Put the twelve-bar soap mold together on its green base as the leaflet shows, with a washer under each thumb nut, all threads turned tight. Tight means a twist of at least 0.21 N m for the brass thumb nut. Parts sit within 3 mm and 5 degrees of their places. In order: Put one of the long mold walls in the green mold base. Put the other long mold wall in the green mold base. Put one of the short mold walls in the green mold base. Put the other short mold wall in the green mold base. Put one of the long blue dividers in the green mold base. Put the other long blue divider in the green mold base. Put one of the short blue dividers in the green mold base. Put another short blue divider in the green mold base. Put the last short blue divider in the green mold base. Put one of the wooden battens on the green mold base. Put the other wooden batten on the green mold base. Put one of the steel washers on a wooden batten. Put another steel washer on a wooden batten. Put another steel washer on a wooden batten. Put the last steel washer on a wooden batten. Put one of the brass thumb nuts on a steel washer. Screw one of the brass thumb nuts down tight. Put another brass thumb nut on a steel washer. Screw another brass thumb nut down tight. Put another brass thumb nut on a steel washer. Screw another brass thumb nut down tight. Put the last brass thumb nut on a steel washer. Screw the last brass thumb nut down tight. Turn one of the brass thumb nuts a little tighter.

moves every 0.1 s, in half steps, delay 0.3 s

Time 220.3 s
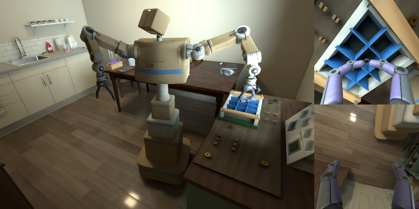C529 R392639536500600500596500471126t500426646i500574647e375530571 L648645507500600500403500474009t500513630i500488631e635541551

L586486561e494486491
L588488560498496499500e494486474
L584492557e499500470
L578514556501496498500e509528472
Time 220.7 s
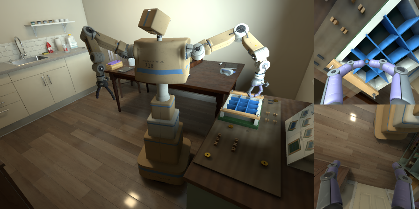C529 R393639536500600500596500471126t500426646i500574647e375530571 L667642519499600500404499472009t500513630i500488631e635539553

L567532548e516548477
L542530531e513540485
L515516513498500499500e505518493
hold
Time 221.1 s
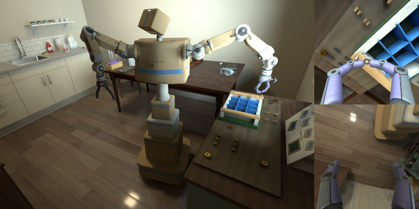C529 R392639536500600500596500471126t500426646i500574647e375530571 L684644531499600500405499470009t500513630i500488631e636544547

L497500501
L497498501
hold
hold
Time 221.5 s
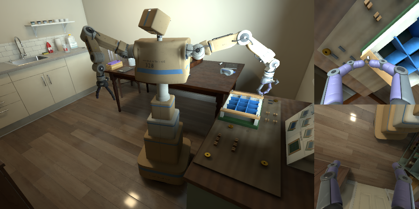C529 R392639536500600500596500471126t500426646i500574647e375530571 L688647533499600500405499470009t500513630i500488631e637546546

L496500502
L495502504
L495500504
hold
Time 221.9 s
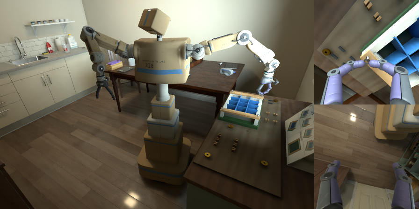C529 R393639536500600500596500471126t500426646i500574647e375530571 L688648533500600500405500470009t500513630i500488631e637546546

hold
hold
hold
L498498503
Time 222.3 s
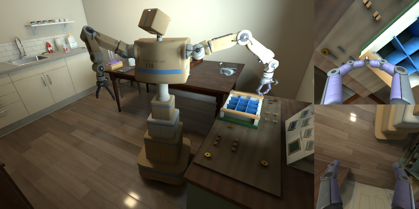C529 R393639536500600500596500471126t500426646i500574647e375530571 L687648533500600500405500469009t500513630i500488631e637546546

L498506503e498502489
L499512502499500497500
L499516502
L499516502500500500500
L499510502
hold
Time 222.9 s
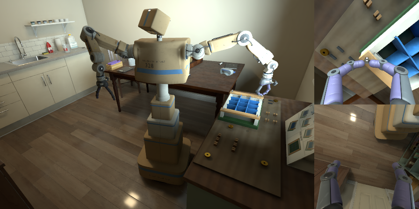C529 R392639536500600500596500471126t500426646i500574647e375530571 L687651533501600500405501470009t500514630i500488631e637547544

hold
hold
Lt500498499i500503499
Lt500500499i500501500
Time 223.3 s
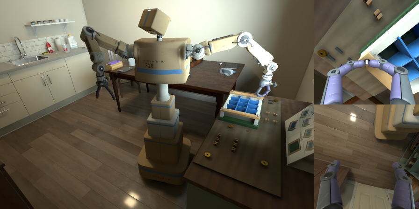C529 R392639536500600500596500471126t500426646i500574647e375530571 L687652533500600500405500469009t500514630i500488631e637549544

Lt500502500i500498500
Lt500503500i500497500
hold
Lt500501500i500498500
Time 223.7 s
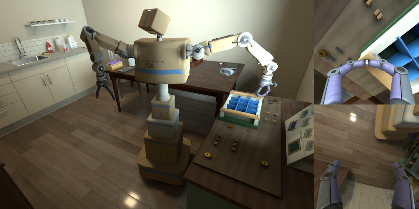C529 R393639536500600500596500471126t500426646i500574647e375530571 L687652533500600500405500469010t500514630i500488631e637549544

hold
L499496504
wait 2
L499484502
L497460501
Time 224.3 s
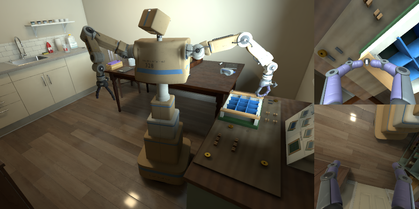C529 R392639536500600500596500471126t500426646i500574647e375530571 L687652533500600500405500469015t500516630i500485631e637549544

L488444489500502500500
L470444470500508500500
L456462451500512500500
L448490441499512502500
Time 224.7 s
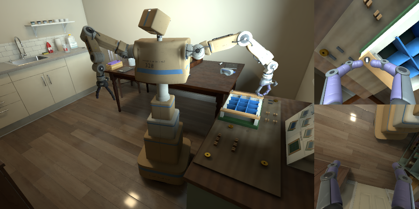C529 R393639536500600500596500471126t500426646i500574647e375530571 L687647533501600500405501470015t500516630i500485631e636543544

L446514437499514502500
L448528438500514500500
L452532443500512500500
L460528456499510502500
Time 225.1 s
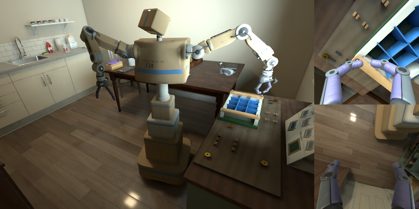C529 R392639536500600500596500471126t500426646i500574647e375530571 L678642522501600500403501477015t500516630i500485631e632537539

L471518471
L486506488
L497498498498502499500
hold
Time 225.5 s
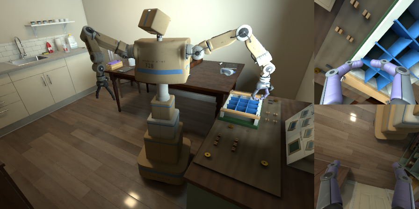C529 R392639536500600500596500471126t500426646i500574647e375530571 L669649511500600501401500486015t500516630i500485631e632539534

hold
B503499500
B510497500
B521494500
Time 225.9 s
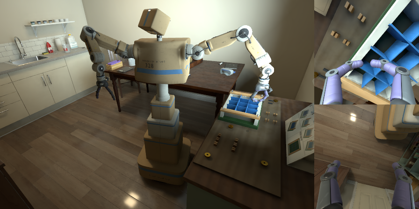C529 R392639536500600500596500471126t500426646i500574647e375530571 L668650510500600500401500487015t500516630i500485631e631539534

L496496499 B532492500
B538490500
B542488500
B541488501
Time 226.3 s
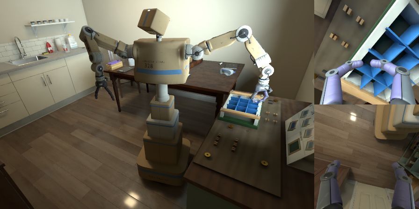C529 R389639531500600500596500471126t500426646i500574647e371530564 L665650505500600500401500487015t500516630i500485631e627539527

B538490501
B529492500
B520495499
hold
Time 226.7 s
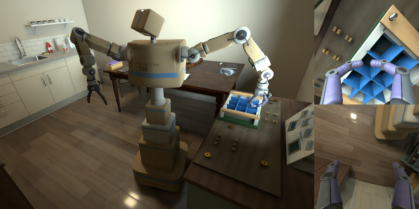C529 R379639515500600500596500471126t500426646i500574647e361530549 L655650489501600500401501487015t500516630i500485631e618539512

hold
hold
hold
hold
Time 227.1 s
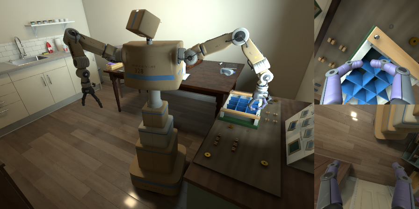C529 R376639509500600500596500471126t500426646i500574647e358530545 L651650483501600500401501487015t500516630i500485631e615539508

L482490483500504500500
L468484466500508500500
L454480450500512500500
L445482438500514500500
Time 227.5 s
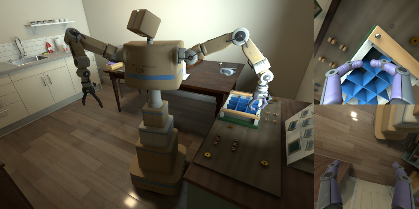C529 R376639510500600500596500471126t500426646i500574647e359530545 L651650483500600500401500487015t500516630i500485631e615538507

L440490432500514500500
L443506435500514500500
L451536445500512500500
L463562458499508502500
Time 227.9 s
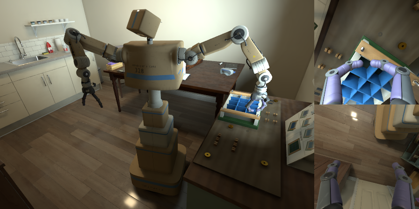C529 R376639510500600500596500471126t500426646i500574647e359530545 L641646471501600500400501496015t500516630i500485631e611536502

L480552479499504502500
L493528495
L498508503
L499500502
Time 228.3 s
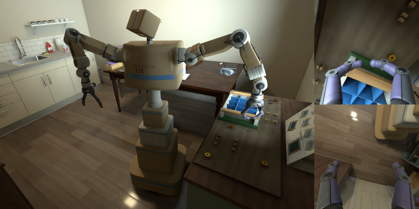C529 R376639510500600500596500471126t500426646i500574647e359530545 L632656460500600501400500503015t500516630i500485631e612544495

hold
hold
L501510503
L501524503
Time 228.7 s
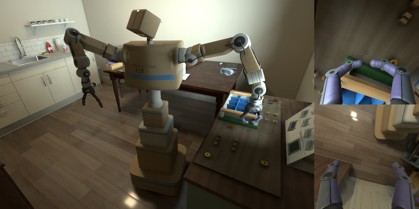C529 R376639510500600500596500471126t500426646i500574647e359530545 L632658460500600500400500504015t500516630i500485631e612546494

L498536503
L498540503
L498544503
L499542502
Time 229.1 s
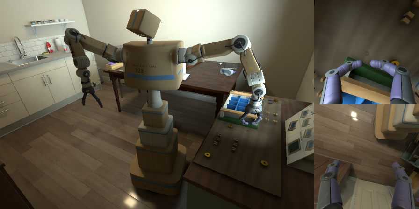C529 R376639510500600500596500471126t500426646i500574647e359530545 L632662460500600500400500504015t500516630i500485631e613550494

L499532502e498526489
L499520502
L499506502
hold
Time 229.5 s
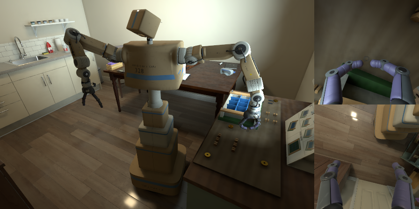C529 R376639510500600500596500471126t500426646i500574647e359530545 L632672460500600501400500504015t500516630i500485631e614558492

hold
Lt500495500i500505500
hold
Lt500495500
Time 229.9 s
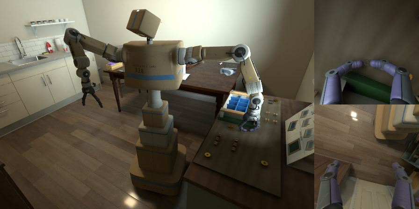C529 R376639510500600500596500471126t500426646i500574647e359530545 L632674460500600500400500504015t500516630i500485630e614559491

Lt500501500i500501500
Lt500499498i500505497
L499500504t500498498
L499498504i500505498
L497490505
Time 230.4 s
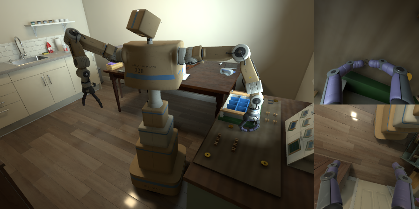C529 R376639510500600500596500471126t500426646i500574647e359530545 L632674460500600500400500504009t500513630i500487631e614559491

L498482503
L499476502t500497499
L499476504
L499476504
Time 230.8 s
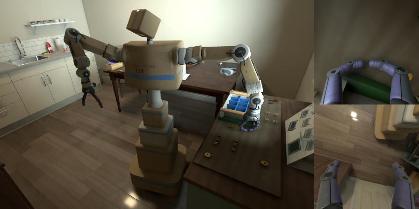C529 R376639510500600500596500471126t500426646i500574647e359530545 L632673460500600500400500504009t500514629i500488630e614558492

L499478504
L499484502
L499492502
hold
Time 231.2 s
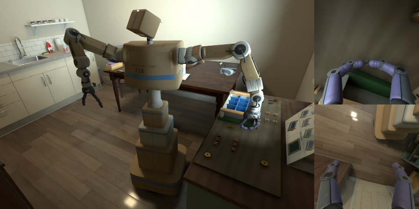C529 R376639510500600500596500471126t500426646i500574647e359530545 L632669460500600500400500504009t500514630i500488630e613554492

hold
L498478503
L498458503
L497446501
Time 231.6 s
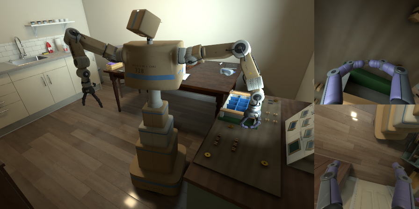C529 R376639510500600500596500471126t500426646i500574647e359530545 L632668460500600500400500504009t500514630i500488630e613553492

L501444503
L512432511500492500500
L528422519500482500500
L538424526500474500500
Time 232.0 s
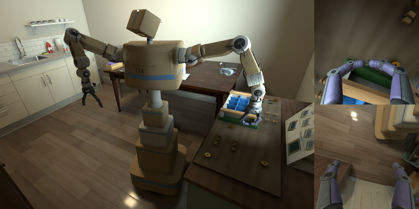C529 R376639510500600500596500471126t500426646i500574647e358530545 L632658460500600500400500504009t500514630i500488630e611545494

L546436529500470500500
L553474532500466500500
L555512533502464501500
L537524523502474501500
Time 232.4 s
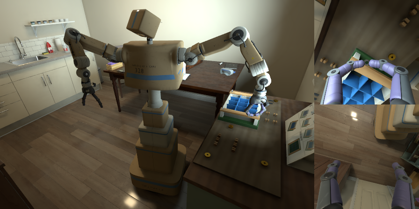C529 R376639510500600500596500471126t500426646i500574647e359530545 L639644464500600499401500487009t500514630i500488630e610536500

L513514509
hold
hold
hold
